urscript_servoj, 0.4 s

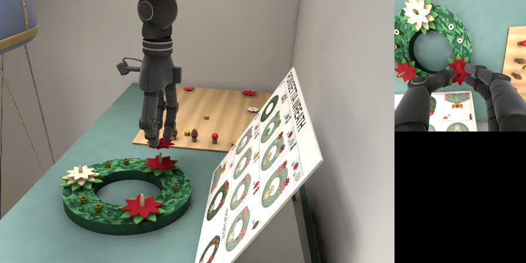R joints 107 55 -120 118 -71 1 71, 644 -347 106, 0 0 -100, 16 99 0, 19, tips 0 -22 176, 15 19 177, -15 22 178. Torso joints 758. Base. Camera 798 -1172 476, -7 92 -40, 99 10 3
servoj([1.8648, 0.9535, -2.1005, 2.0654, -1.2445, 0.0131, 1.2325])
rq_move(222)
set_thumb([0.000, -0.022, 0.176])
set_index([0.015, 0.019, 0.177])
set_middle([-0.015, 0.022, 0.178])
set_torso([0.758])
set_base([0.000, 0.000, 0.0000])

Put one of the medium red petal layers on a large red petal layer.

servoj([1.8546, 0.9560, -2.1026, 2.0655, -1.2361, -0.0028, 1.2231])
rq_move(248)
set_thumb([0.000, -0.015, 0.174])
set_index([0.015, 0.016, 0.176])
set_middle([-0.015, 0.015, 0.176])
set_base([0.000, 0.000, -0.0002])
